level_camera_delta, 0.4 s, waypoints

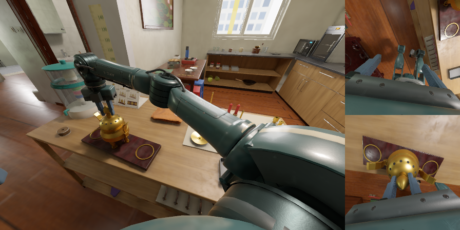R -294 297 429, 0 100 1, 100 0 7, 30. L -299 164 44, 0 100 0, 80 0 60, 110. Base. Head -37 36. Camera 520, 0 59 81, 100 0 0

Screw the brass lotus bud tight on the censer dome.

R500507501499510500488 L499500501500500500500 B500500500 E501500
